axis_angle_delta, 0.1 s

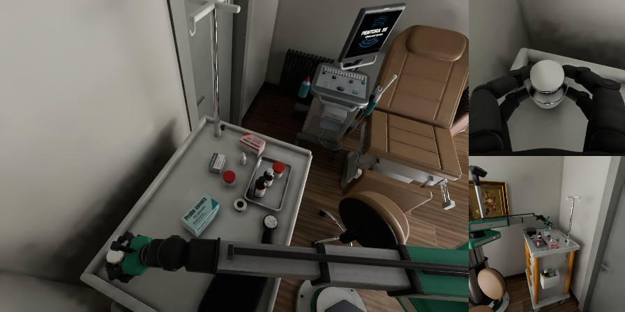R 505 931 1130, 37 69 -63, 88 -47 1, 36, tips 19 -25 145, 18 26 145, -18 34 146, -18 -33 146. Camera 266 695 1819, 54 -25 -80, -37 -93 4

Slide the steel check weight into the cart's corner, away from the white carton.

position: -0.2 0.4 0.1; rotation: 0.99 -0.01 0.13 0.5; gripper: 2.1; thumb: 0.0 0.5 -0.1; index: 0.0 -0.9 -0.2; middle: 0.0 -1.2 -0.2; ring: 0.0 1.1 -0.2
